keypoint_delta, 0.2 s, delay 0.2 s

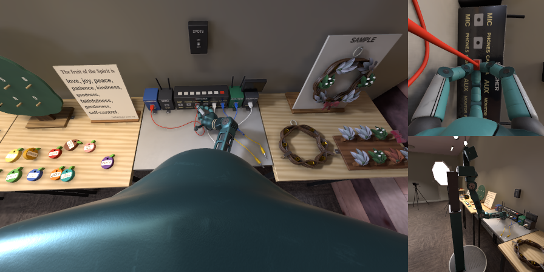R -25 666 508, -51 13 85, 40 -84 37, 3, tips 0 -11 152, 12 7 151, -3 2 146. Base. Head 1 64. Camera 717, 0 90 44, 100 0 0

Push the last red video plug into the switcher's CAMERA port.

R498499514497510496505491504t502522486i474478479m517490487 B500500500
